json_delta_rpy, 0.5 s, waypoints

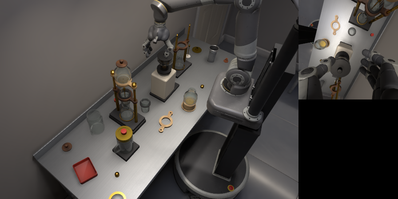R 514 7 1190, 2 4 -100, 99 11 3, 77, tips 0 -51 176, 30 49 178, 0 49 178, -30 49 178. Base. Camera 123 1011 2064, 26 -59 -77, -91 -41 1

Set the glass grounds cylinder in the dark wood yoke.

{"arm": {"position": {"x": 16.8, "y": 97.3, "z": -129.3}, "rotation": {"roll": 1.5, "pitch": -0.3, "yaw": -2.4}, "grip": 0.50, "thumb": {"thumb_x": 0.0, "thumb_y": 0.1, "thumb_z": 0.0}, "index": {"index_x": 0.0, "index_y": 0.6, "index_z": 0.0}, "middle": {"middle_x": 0.0, "middle_y": -0.6, "middle_z": 0.0}, "ring": {"ring_x": 0.0, "ring_y": 0.6, "ring_z": 0.0}}}
